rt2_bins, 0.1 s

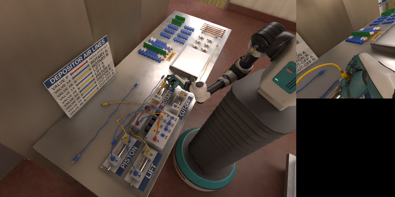R 309 -427 901, 79 -38 -49, -42 -91 3, 14, tips 19 27 107, 17 67 108, 6 44 68, -10 40 60, -22 40 55. Base. Camera 785 84 1688, -34 -48 -81, -86 50 7

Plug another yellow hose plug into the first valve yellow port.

0 123 131 142 128 128 128 224 128 128 128 128 128 128 128 127 129 128 128 128 128 128 129 128 128 128
